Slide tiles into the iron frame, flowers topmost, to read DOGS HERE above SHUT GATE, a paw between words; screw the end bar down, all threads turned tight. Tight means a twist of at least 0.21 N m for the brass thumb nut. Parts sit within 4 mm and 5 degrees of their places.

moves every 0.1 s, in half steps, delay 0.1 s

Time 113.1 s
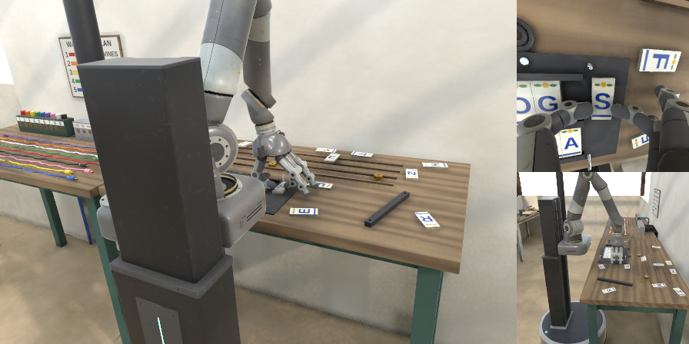C522 R509621523518598490586479454027t500473658i530596676m500523661r470595676e494469476

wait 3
R500498500t500502499m500495498
R499498502t500501500m500499500
R496498502t500499500m500501500
R496498502t500497500m500503500
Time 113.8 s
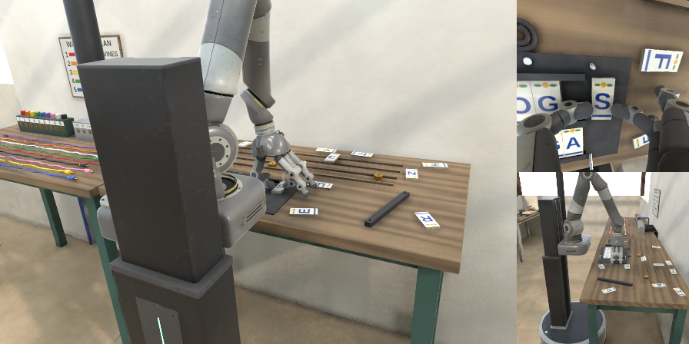C522 R509621523518598490586479454027t500473658i530596676m500523661r470595676e494469476

R499500504502502501500t500495500m500504500
R503500505503502505500t500492501i500505497m500508500r500505497
R505502510505500512500t500493501i500516491r500517491
R504502514508500515500t500494501i500517490m500504499r500520488
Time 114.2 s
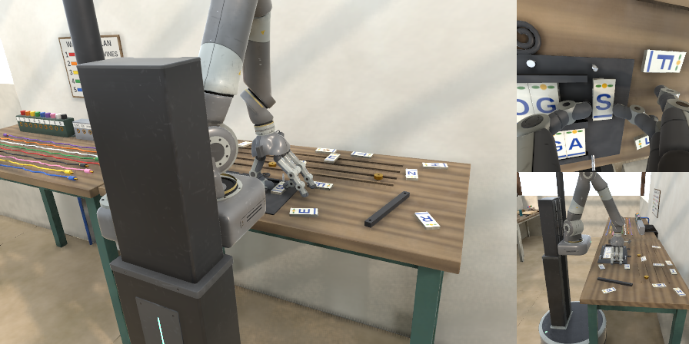C522 R508621524516598491586482453034t500469658i530596676m500527661r470595676e495470476

R493502518507500514500i500518488r500516490
R476502522505500510500t500497500i500514489r500514490
R461500524i500511491r500511491
R455498525i500508494e502504520
